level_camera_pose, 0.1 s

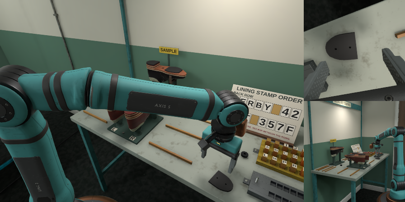R 190 513 409, -1 100 0, -73 -1 68, 87. Camera 611, -4 52 85, 100 7 0
R547628352499600500427499568087

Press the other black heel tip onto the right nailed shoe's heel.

R554637347499600500434499575087
